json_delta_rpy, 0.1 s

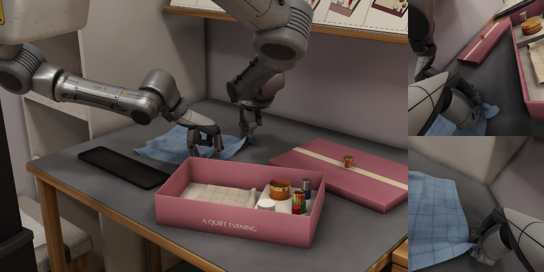R 691 -120 16, 1 0 -100, 71 71 1, 1, tips 17 41 133, 26 59 135, 7 59 135, -11 45 66. L 496 -99 16, 0 -1 -100, -76 65 0, 7, tips 17 -40 133, 26 -63 135, 6 -64 134, -11 -44 65. Base. Camera -557 -818 595, 77 52 -37, 55 -83 -3

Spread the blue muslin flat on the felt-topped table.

{"right": {"position": {"x": -1.2, "y": -0.4, "z": -0.2}, "grip": 0.25, "index": {"index_x": -0.6, "index_y": 3.1, "index_z": -1.5}, "ring": {"ring_x": 0.0, "ring_y": 0.7, "ring_z": 1.2}}, "left": {"grip": 0.23, "index": {"index_x": -0.1, "index_y": -1.0, "index_z": 0.8}, "ring": {"ring_x": 0.4, "ring_y": 0.2, "ring_z": 2.9}}}
